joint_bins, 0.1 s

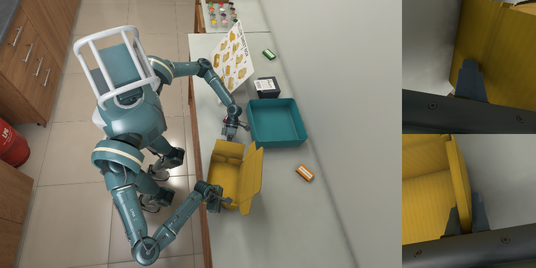R joints 60 55 -79 118 40 -73 67, 480 -213 22, 51 0 -86, 2 -100 1, 9. L joints 54 46 -71 99 113 -46 29, 453 48 58, 3 -85 -53, 0 -53 85, 0. Torso joints 349. Base. Camera 366 -499 1142, -5 49 -87, 98 20 6

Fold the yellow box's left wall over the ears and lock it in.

128 128 128 128 128 128 128 0 128 128 128 128 128 128 128 1 128 128 128 128
